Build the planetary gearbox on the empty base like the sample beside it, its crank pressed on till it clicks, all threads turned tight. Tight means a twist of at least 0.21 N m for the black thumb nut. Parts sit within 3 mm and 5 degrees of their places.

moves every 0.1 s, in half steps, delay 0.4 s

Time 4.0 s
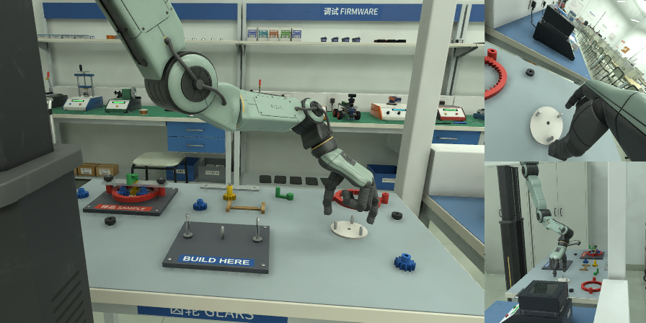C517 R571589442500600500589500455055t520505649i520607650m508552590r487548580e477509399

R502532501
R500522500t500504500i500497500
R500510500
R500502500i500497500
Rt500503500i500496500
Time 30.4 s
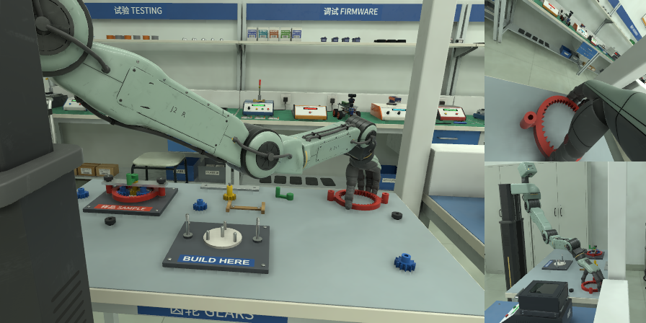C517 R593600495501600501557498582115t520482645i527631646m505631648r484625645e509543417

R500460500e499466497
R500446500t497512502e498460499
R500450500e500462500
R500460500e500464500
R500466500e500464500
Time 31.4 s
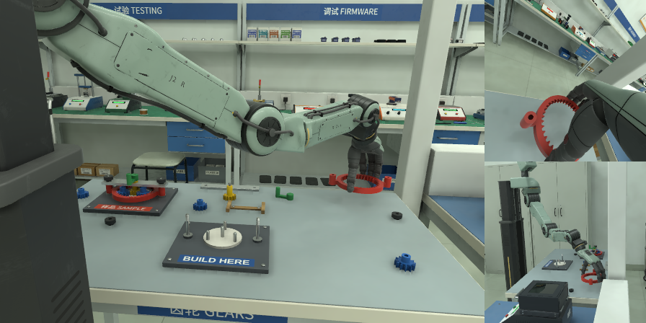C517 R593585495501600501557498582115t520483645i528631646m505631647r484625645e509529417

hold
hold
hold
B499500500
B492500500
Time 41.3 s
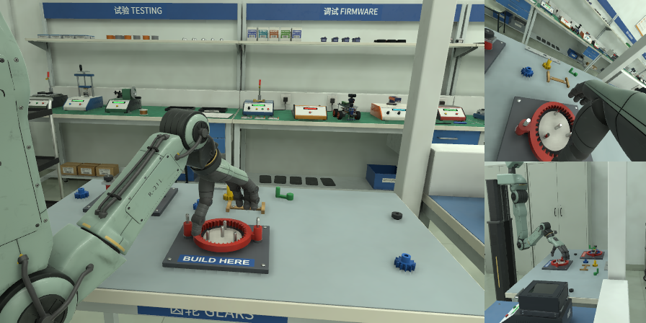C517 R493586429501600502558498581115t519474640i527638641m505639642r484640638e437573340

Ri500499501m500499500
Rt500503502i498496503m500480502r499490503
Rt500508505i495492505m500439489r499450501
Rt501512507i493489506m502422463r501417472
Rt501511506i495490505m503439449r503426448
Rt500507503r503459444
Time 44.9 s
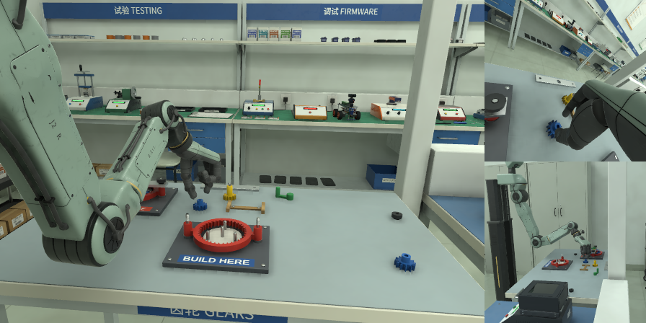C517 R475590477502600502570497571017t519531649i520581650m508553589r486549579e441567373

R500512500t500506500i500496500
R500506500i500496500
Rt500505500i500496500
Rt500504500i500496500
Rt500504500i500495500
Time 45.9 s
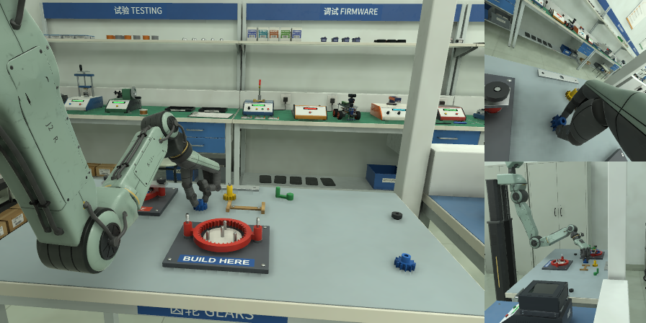C517 R475596476502600502570497571005t519539649i521574650m508553590r486549579e441568370

Rt501516495i502485495
Rt502516495m500500496r500500496
Ri502487496m500500496r500500497
Rm500500496r500500497
R500492500m500500496r500501497
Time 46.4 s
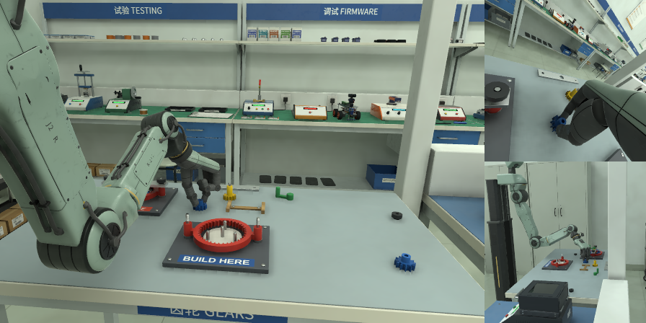C517 R475596476502600502570497571003t519539648i521571650m508552587r486549576e441568370

R501478498
R511468481500496500500m500500496r500501497
R526460451500494500500
R540460428500492500500m500500497r500501497
R544464419500490500500m500501497
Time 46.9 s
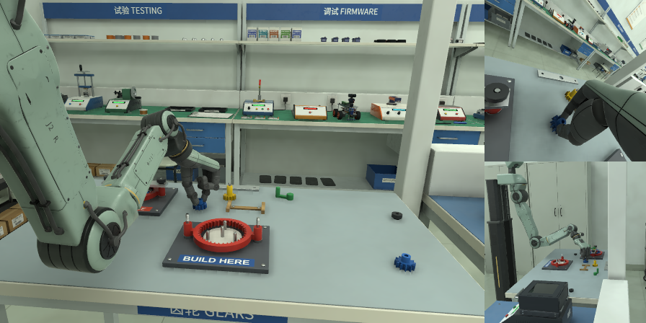C517 R475593476502600503570496571002t519541648i521571650m508553581r486549572e441568371

R546468416497488501500
R546472416497488501500t503515496m500501498r500501499
R546480416500490500500
R546488416500490500500
R536498431498492499500
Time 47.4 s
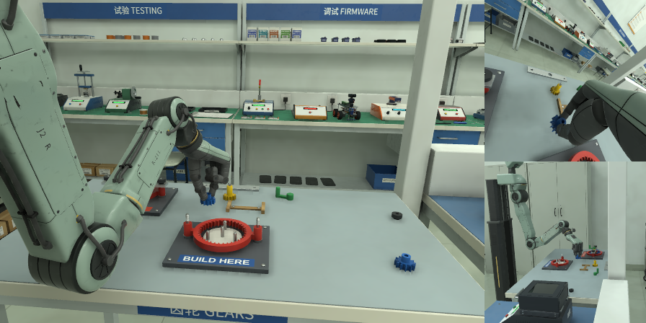C517 R484583457502600503564496577002t519541648i521571650m508553576r486551568e443571359

R523512458498496499500
R511518481498498499500
R503516495
R500510500
R500506500
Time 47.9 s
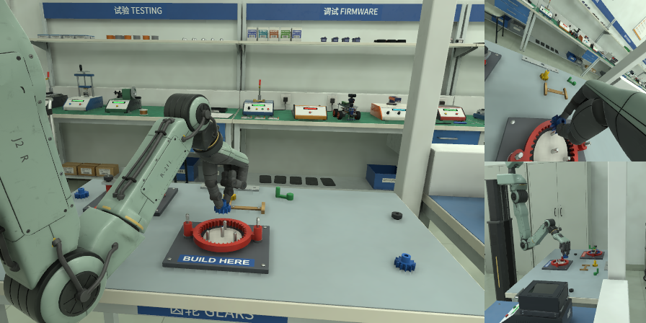C517 R494581437502600504557496582002t520541648i521571650m508554575r486551568e441573348

R500504500
hold
hold
hold
R500502500498498499500
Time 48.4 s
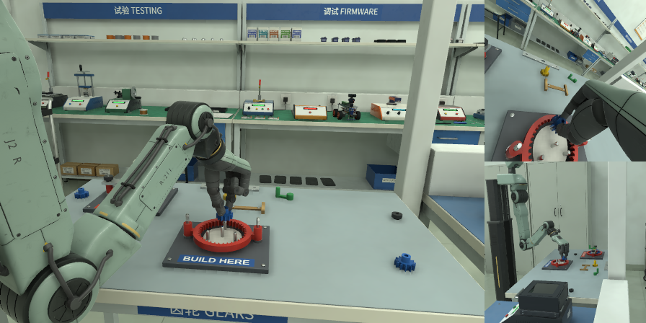C517 R495584437502600503557496582002t520541648i521571650m508554575r486551568e441573346

R502504501496494498500
R502504501496494498500
R502504501496496498500
R500504500496498498500
R500506500
R500508500
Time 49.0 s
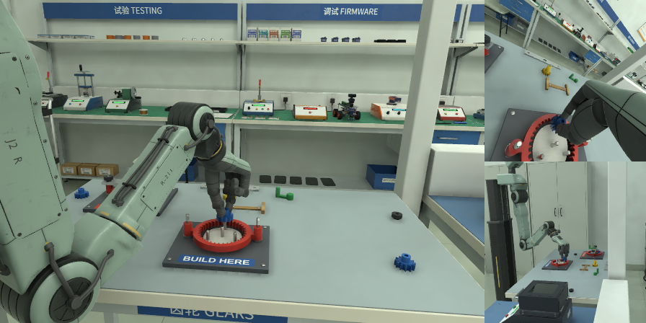C517 R495585437503600501554497584002t520541648i521571650m508554575r486551568e441573347

R500508500
R500506500
hold
hold
hold
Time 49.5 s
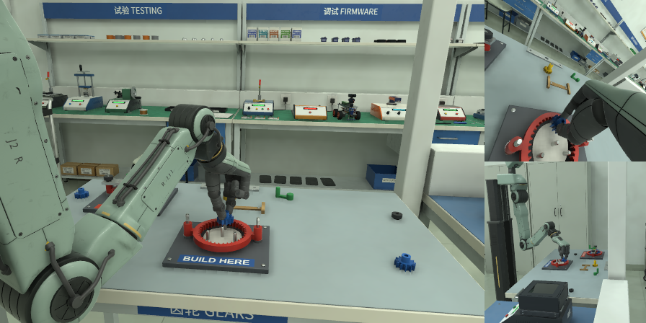C517 R495586437504600499554498584002t520541648i521571650m508554575r486551568e441573347

R500506500
R500512500
R500516500
R500516500
R500512500
R500508500
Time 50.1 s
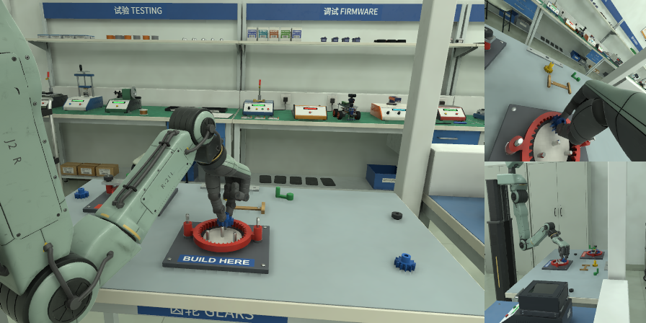C517 R495588437504600499554499584002t520541648i521571650m508554575r486551568e440573346

R500506500
hold
hold
Rt501507498i501493498
Rt500499500i500499500
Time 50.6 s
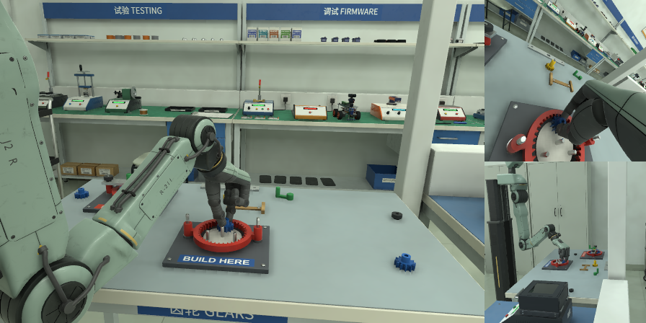C517 R495591437504600500554498584002t520541648i521571650m508554575r486551568e439573344

R500502500i500501500
hold
Rt501500500i500502500
Rt500499500
Rt500496500i499507500m500500501r500500501
Rt500493500i498510500m500500502r500498505
Ri498511501m500499509r500499506
Rt500497500i499508500m500499506r500499506
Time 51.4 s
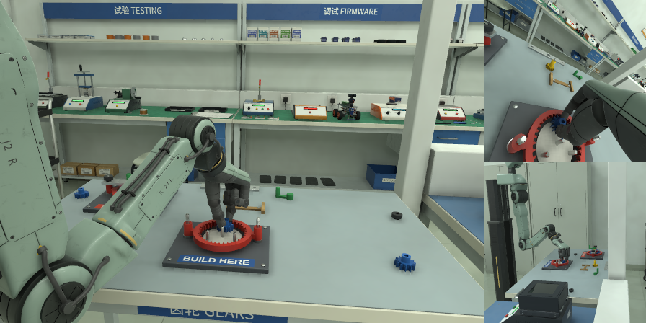C517 R495591437504600499554498584005t520538649i521572650m508554575r486551568e439573344

Rm500499509r500499506
R500498500i500501500m499500506r500499505
Ri500497500m499500506r500499504
Ri500496500
Ri500496500m500500502
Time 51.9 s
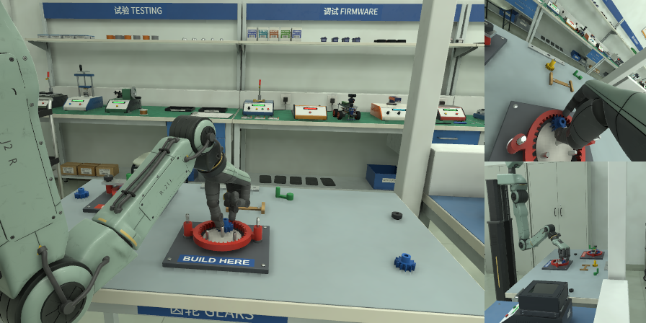C517 R495591437504600499554498584017t519532649i520583650m508553582r486550574e439573344

Rr500500501
hold
R497492501
R495478502
R479464510i500499500
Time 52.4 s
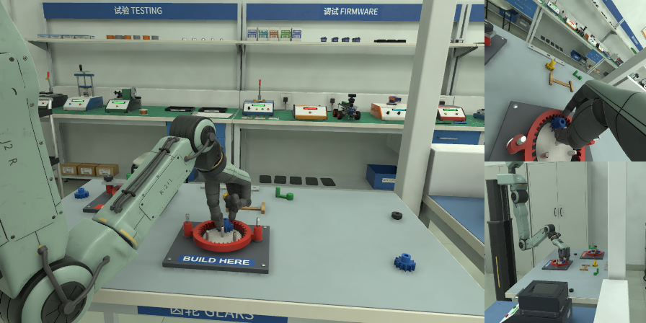C517 R495591437504600499554498584015t519532649i520581650m508552589r486549579e439573344

R455452523
R435450533t500498500i500502500
R421456539501500503500
R413466542
R412472544
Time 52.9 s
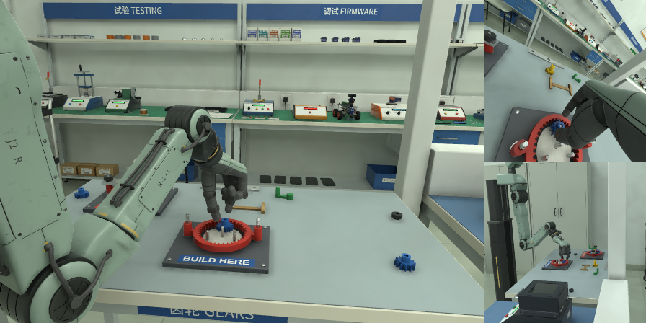C517 R490584439504600500554498584015t519532649i520580650m508552589r486549580e441573348

R410478543
R410480543502502501500
R409484544
R409486544
R409488544
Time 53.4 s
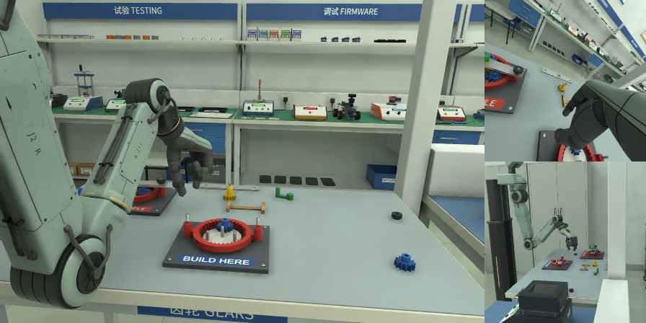C517 R467574451503600500554498584018t519530649i520582650m508552590r486549580e439571358

R409490544501500503500
R409492544
R409496544
R409498544
R409500544502502501500
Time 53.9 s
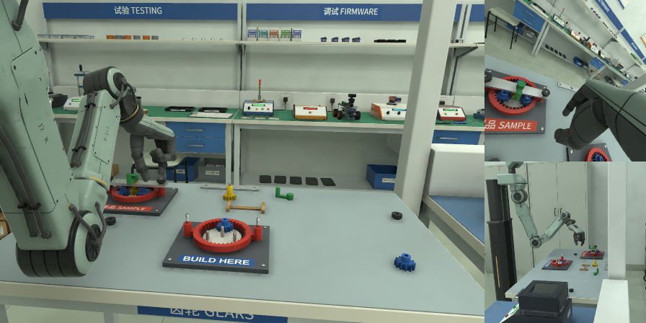C517 R441570465503600501555497583018t519530649i520582650m508552590r486549580e432568370

R409504544
R410506543
R410510543501500503500
R409516544
R412524544504500502500
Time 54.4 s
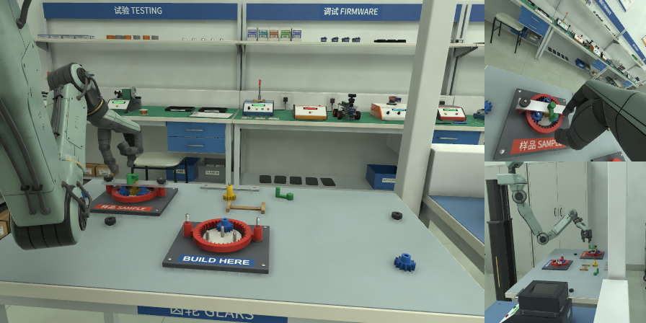C517 R416570478503600501556497583018t519530649i520582650m508552590r486549580e422563382

R413532542
R422544537
R436556531
R455558523
R479548512
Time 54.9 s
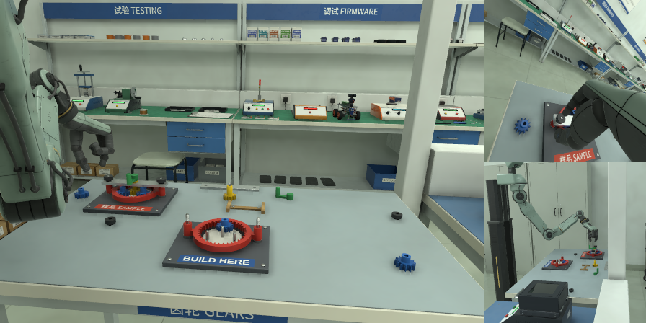C517 R391576490503600502557497582018t519530649i520582650m508552590r486549580e410555391

R495532502
R503516499
R502506501
hold
hold
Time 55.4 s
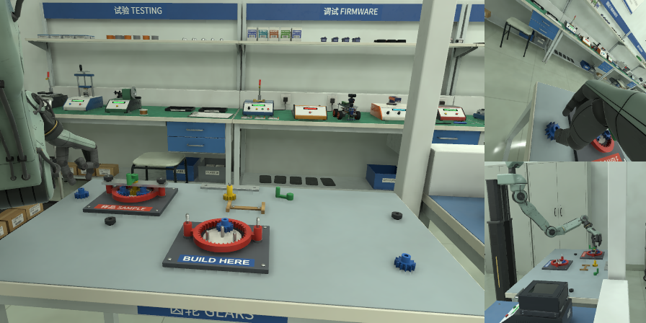C517 R381589496503600502557497582018t519530649i520582650m508552590r486549580e406552393

hold
R501508494
R500518491500502500500
R501524494
R501524498t500502500i500498500
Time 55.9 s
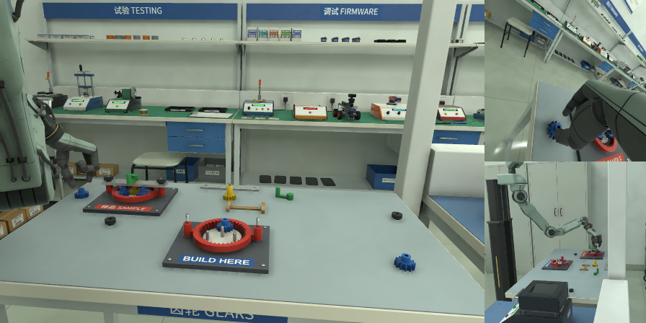C517 R381590496502600503556497582018t519530649i520582650m508552590r486549580e406552393

R500516500t500506500i500495500
R500508500
Rt500505500i500495500
Rt500504500i500495500
Rt500504500i501495500
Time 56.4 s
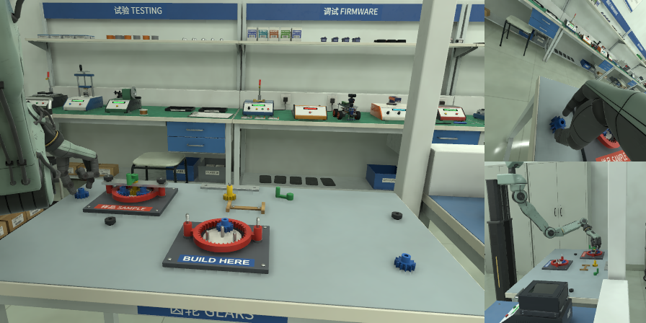C517 R381595495502600503557497582015t519532649i520581650m508552590r486549580e406554391

Rt500504500i501495500
Rt500504500i500499500
Rt500503499i500496499
Rt501508497i501491497m500500497r500500497
Rt501513495i502485495m500500496r500500496
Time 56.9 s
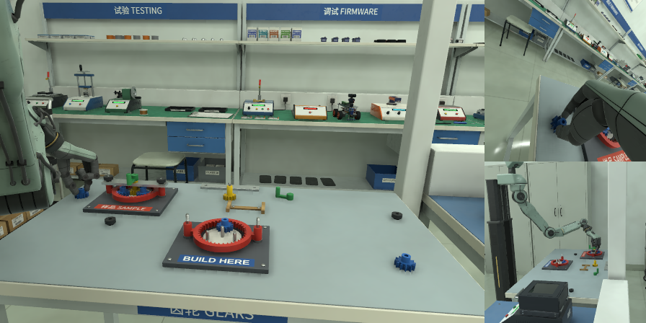C517 R381596495502600503557497582005t520539649i521573650m508552590r486549580e406554391

Rt501515495
Rm500500496r500500497
Ri502487496m500500496r500500497
Rt503515496m500500496r500500497
R500498500m500500496r500501497
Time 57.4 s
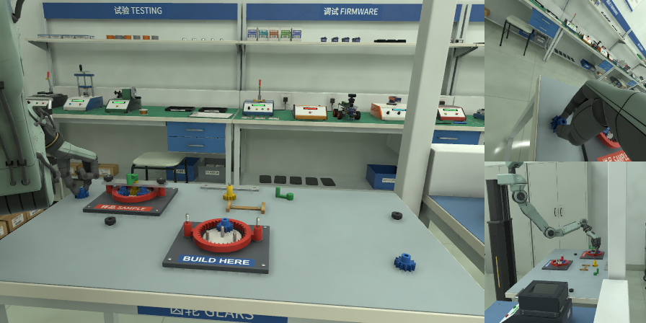C517 R381596495502600503557497582003t519539648i521571650m508552586r486549576e406554391

R500484500m500500496r500501497
R500466500
R505438498m500500497r500501497
R515418492
R539424475m500501497r500501497
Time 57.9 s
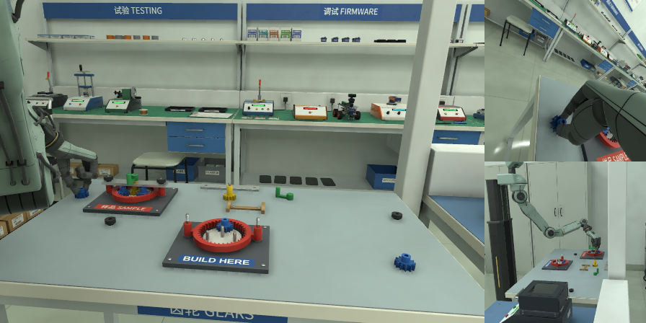C517 R381594495502600503557497582002t519541648i521571650m508553580r486550572e406554391

R566446457500502500500
R583464449
R587472445
R588480443498502499500
R590486444
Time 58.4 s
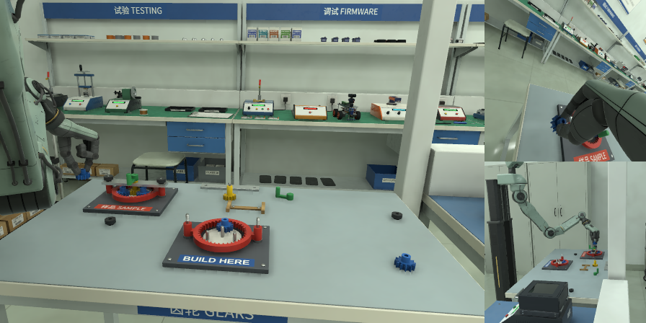C517 R389577489502600503558496582002t520541648i521571650m508554576r486551568e409556389

R590490444498502499500
R590492444
R590494444498502499500
R590494444
R588496443
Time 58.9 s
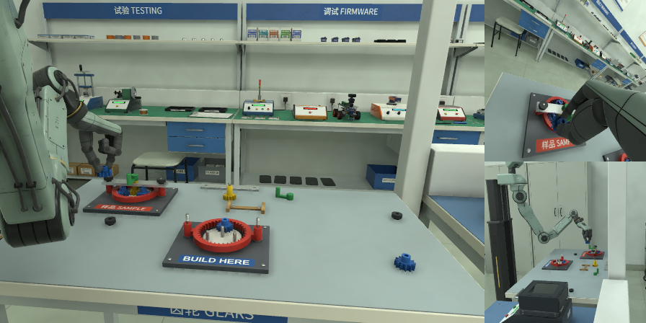C517 R413571473501600504559496581002t520541648i521571650m508554576r486551567e421564378

R591498442498502499500
R590500444
R587502445499502497500
R588504443
R588506443498502499500
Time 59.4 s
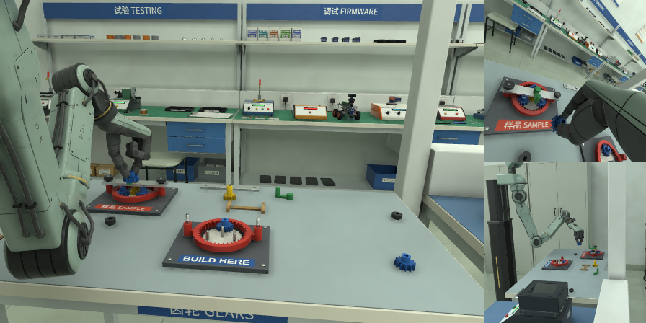C517 R437569457501600503559497580002t520541648i521571650m508554576r486551567e431570364

R587508445
R587510445499502497500
R587514445499504497500
R585518446
R581528448
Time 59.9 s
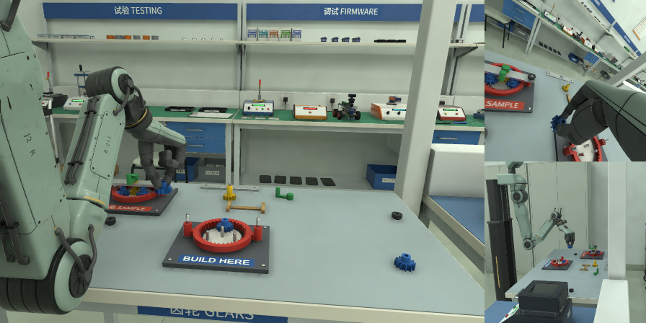C517 R461570441501600503560497580002t520541648i521571650m508554576r486551567e437573350

R570536457
R542540474
R513536491
R501526498
R498516499500502500500
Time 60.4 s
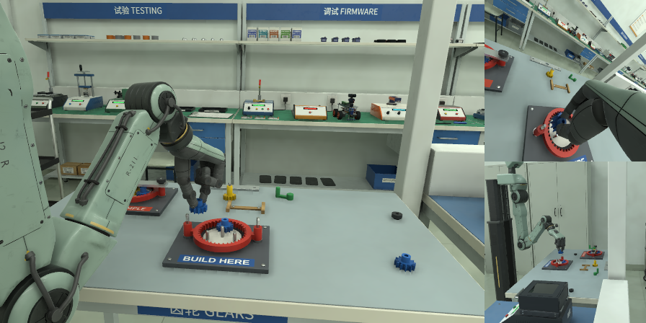C517 R483577426501600503561497579002t520541648i521571650m508554576r486551567e435574338

R499510502
hold
R500502500
R500500500
hold
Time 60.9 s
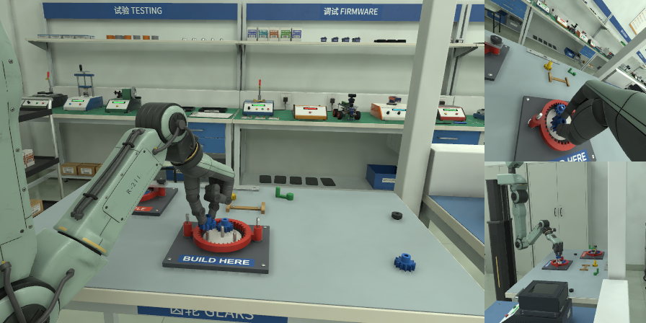C517 R485584424501600503562497578002t520541648i521571650m508554576r486551567e433573334

hold
R500502500499496497500
R498504499497492496500
R498504499497490496500
R500504500497492496500
R500504500
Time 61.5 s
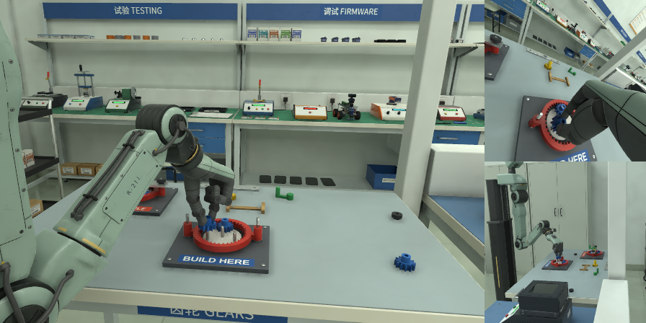C517 R485584424502600502561497579002t520541648i521571650m508554576r486551567e433573333

R500506500
R500508500
R498508499
R498506499
R500504500
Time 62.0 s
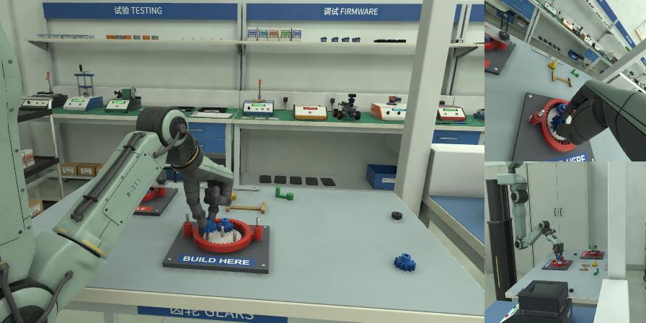C517 R485585424504600501557497582002t520541648i521571650m508554576r486551567e432573333

hold
hold
hold
R500504500
R500510500
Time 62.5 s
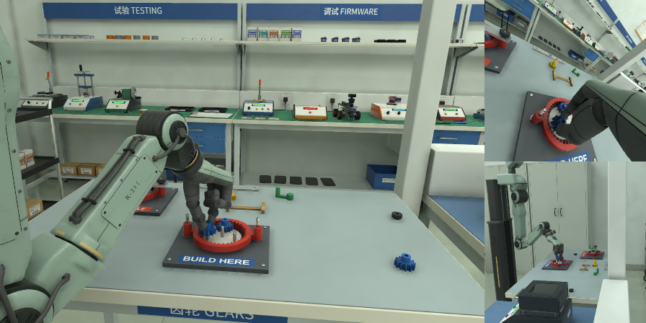C517 R485587424504600501557497582002t520541648i521571650m508554576r486551567e432573332

R500516500
R500516500
R500512500
R500508500
R500506500
R500504500
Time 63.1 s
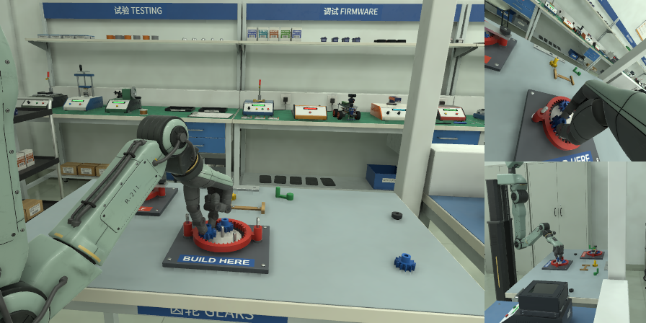C517 R485590424504600501557497582002t520541648i521571650m508554576r486551567e431573331

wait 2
Rt500507498i501493498
Rt500499500i500499500
Ri500501500
Rt500499500
Rt500499500i500500499
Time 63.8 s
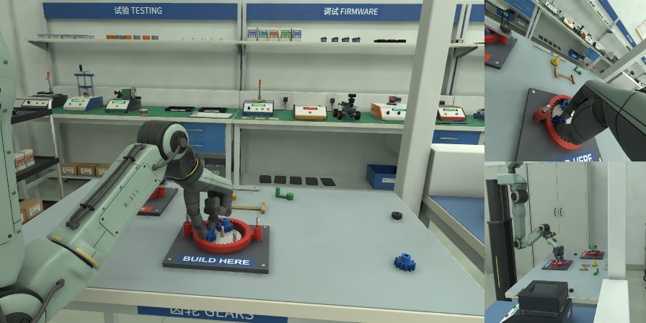C517 R485591424504600501557497582002t520541648i521571650m508554576r486551567e431573330

Rt500498500i500501499
Rt500494500i499505499m500500501r500500501
Rt500491500i499506500m500500502r500498506
Rt500491501m500499509r500497508
Rt500491501m500499506r500497508
Rt500491502m500497506r500500506
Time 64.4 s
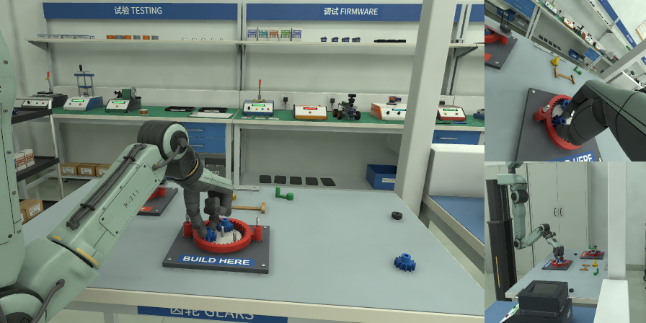C517 R485591424504600501557497582005t520540648i521574650m508554576r486551567e431573330

R499500497t500491502i500499500m500500506r500500504
Rt500491502m500500506
R500500500m500502504r500500502
Rt500498500m500501502
Rt500501500
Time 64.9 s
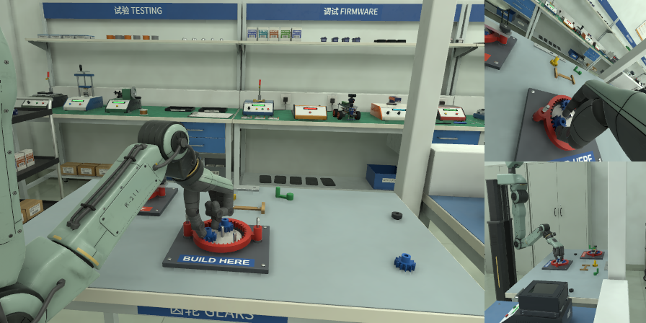C517 R485591424504600501557497582014t520532648i520580650m508551584r486548577e431573330

Rt500502500
R500492500t500504500
R500478500t500505499
R514462498t500504499
R538448494
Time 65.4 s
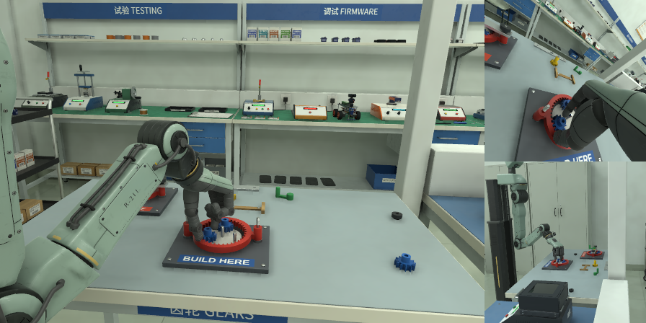C517 R485591424504600500557497582020t520527649i520579650m508553589r486548580e431573330

R564450492500502500500t500499500i500503500
R587464491500504500500
R597478488499506502500
R600486487499506502500
R600490487500506500500
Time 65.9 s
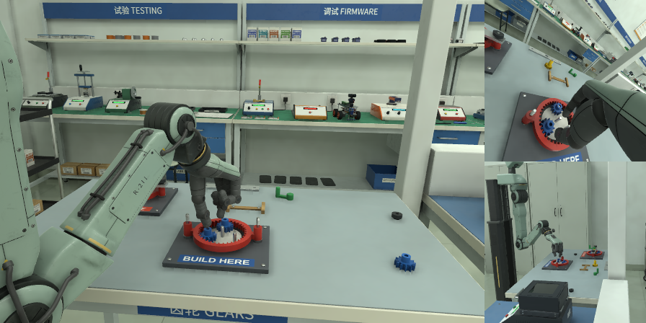C517 R493581423505600501557497582015t520532649i520580650m508553589r486548580e435574338

R600494487501506498500
R600496487501506498500
R600498487
R600500487501504498500
R600502487501506498500
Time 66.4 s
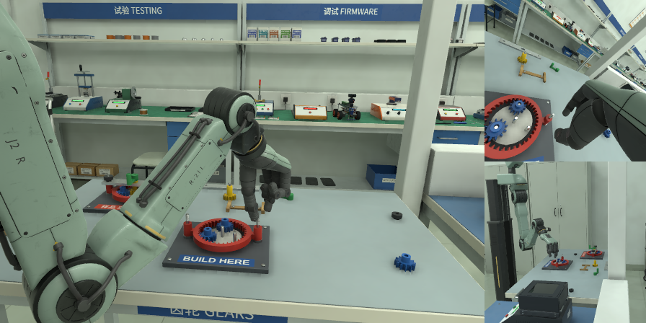C517 R521577419503600501561497579017t520531649i520582650m508553589r486548580e450572349

R598504486500506500500
R598504486500506500500
R600508487501506498500
R599510489501506498500
R597514488501506498500
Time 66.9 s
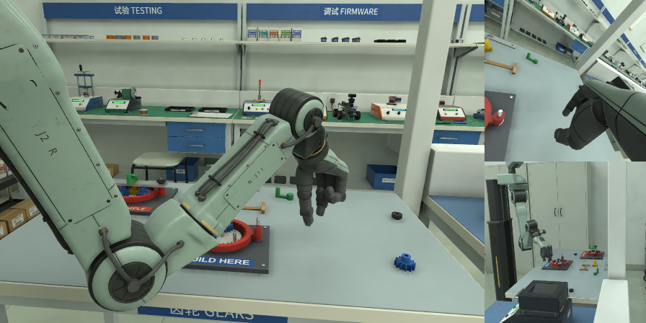C517 R548577414502600501565497576017t520531649i520582650m508553589r486548580e467567354

R597516488501506498500
R593524488501504498500
R588532490501504498500
R566536492501504498500
R533534496
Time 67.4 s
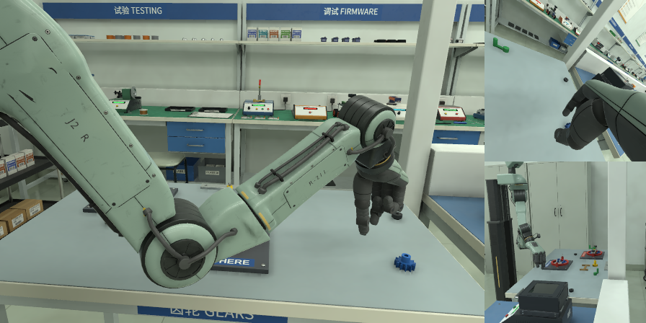C517 R576580409502600502569498573017t520531649i520582650m508553589r486548580e485559356

R511528501502502496500
R499516502
R496508503
hold
hold
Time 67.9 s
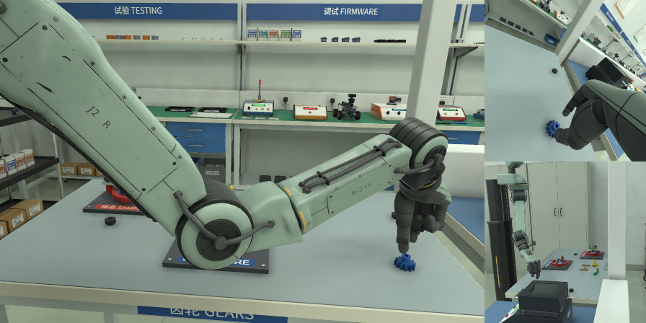C517 R591589407502600503570497571017t520531649i520582650m508553589r486548580e493554356

hold
R500508500
R501520498
R499524497
R500522500t500502500i500499500
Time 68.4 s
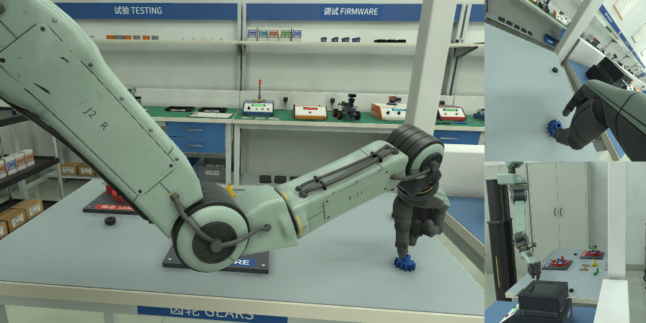C517 R591590407503600503570496571017t520531649i520582650m508553589r486548580e492554356

R499514502t500505500i500496500
R499508502t500505500
R500502500t500505500i500496500
Rt499504500i500496500
Rt499504500i500496500
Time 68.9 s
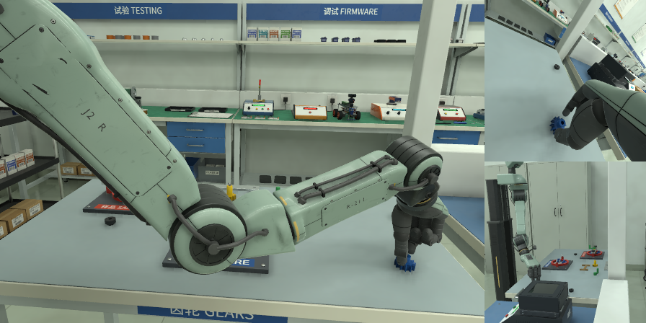C517 R591595407502600503570496571015t520532649i520581650m508553589r486548580e491555355

Rt500504500i501496500
Rt500504500i500496500
Rt500504500i500496500
Rt500502499i500498499
Rt501508497i501493497m500500498r500500498
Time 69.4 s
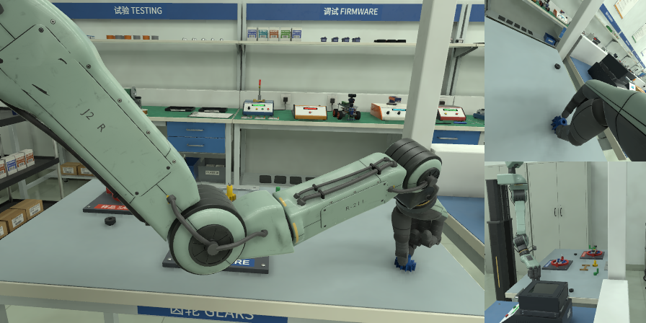C517 R591595407503600503570496571006t519539649i521575650m508553589r486548580e491555355

Rt501513496i502487496m500500496r500500496
Rt501515496i502486496
Ri502487496m500500496r500500496
Rt502513496i502489497m500500496r500500497
R500498500t501506498i501495499m500500496r500500497
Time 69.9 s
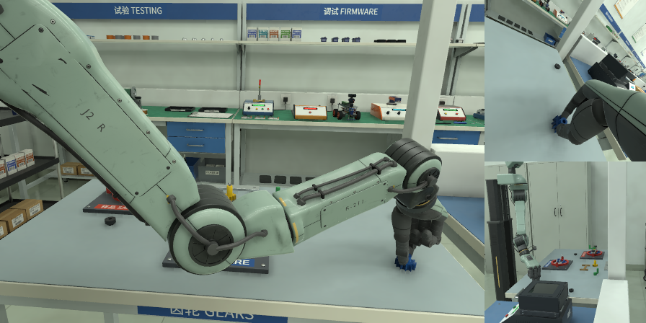C517 R591595407503600503570496571003t519541648i521573649m508553587r486548578e491555355

R496486500m500500496r500501497
R486470502m500500496r500501497
R454460507r500501497
R423456511t501507498i501493498m500500497r500501497
R406458514497500501500t501508498i501492498m500501497
